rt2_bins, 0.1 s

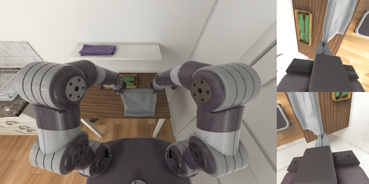R 455 -106 320, 44 6 -89, 90 1 45, 5. L 454 114 319, 43 -5 -90, -90 0 -43, 5. Base. Head 0 52. Camera 17 0 854, 61 0 -79, 0 -100 0

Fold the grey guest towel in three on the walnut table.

0 132 128 124 128 130 128 248 132 128 124 128 129 128 245 128 128 128 128 128
